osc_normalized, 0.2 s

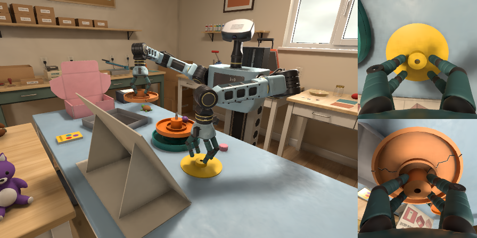R 483 -308 170, 11 15 -98, -81 59 0, 31, tips 18 -23 130, 19 25 131, -19 24 131, -19 -25 131. L 574 220 45, 0 0 -100, -7 100 0, 42, tips 19 29 131, 19 -29 131, -19 -29 131, -19 29 131. Base. Camera 1081 628 438, -64 -67 -37, -73 68 2

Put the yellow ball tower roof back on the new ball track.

[0.000, 0.000, 0.000, 0.000, 0.000, 0.000, 0.70, 0.000, 0.000, 0.000, 0.000, 0.000, 0.000, 0.000, 0.000, 0.000, 0.000, 0.000, 0.000, 0.003, -0.002, 0.000, 0.000, 0.000, 0.000, 0.25, 0.000, 0.000, 0.000, 0.000, 0.000, 0.000, 0.000, 0.000, 0.000, 0.000, 0.000, 0.000, 0.000, 0.000, 0.000]
